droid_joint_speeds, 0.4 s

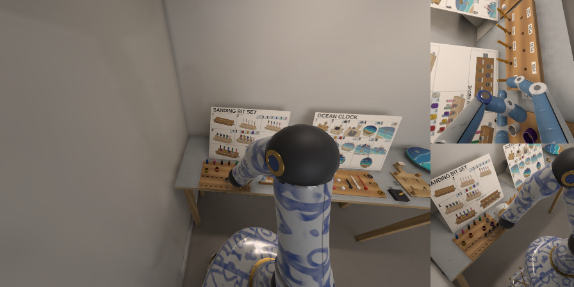R joints -40 24 0 136 -98 49 -23, 482 104 929, 72 -38 -58, -50 30 -81, 26, tips 0 28 102, 15 9 146, -15 8 147. Torso joints 516. Base. Camera 14 180 1541, 65 25 -72, 36 -93 0

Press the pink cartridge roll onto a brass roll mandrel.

[0.00, -0.04, 0.01, 0.00, 0.04, 0.00, -0.05, 0.82, 0.000, 0.000, 0.000, 0.000, 0.000, 0.000, 0.000, 0.000, 0.000, 0.000, 0.000, 0.000, 0.000]
